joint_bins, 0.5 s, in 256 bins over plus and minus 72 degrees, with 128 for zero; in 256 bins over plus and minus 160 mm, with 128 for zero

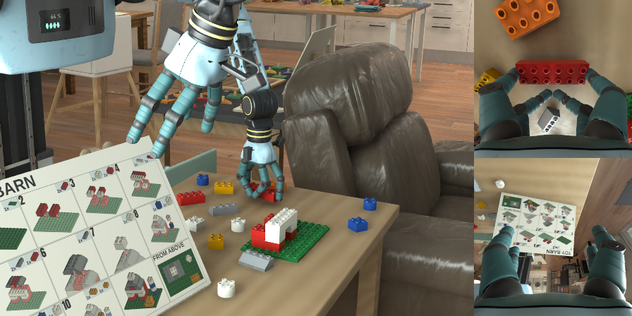R joints 106 24 -116 51 120 -107 108, 531 -234 381, -39 -4 -92, 10 -99 0, 112, tips 19 -66 131, 19 66 131, -19 66 131, -19 -66 131. L joints 61 83 -119 100 68 -35 -162, 275 449 26, 0 1 -100, 98 -21 0, 89, tips 19 51 131, 19 -53 132, -19 -9 128, -19 8 127. Torso joints 794. Base. Camera 1071 -958 626, -50 81 -30, 85 52 1

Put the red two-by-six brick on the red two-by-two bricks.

128 128 128 127 128 128 128 255 128 128 128 128 128 128 128 128 128 128 128 128 130 132 136 140 125 116 196 170 128 146 131 128 104 133 128 103 133 128 152 133 128 128 128 128
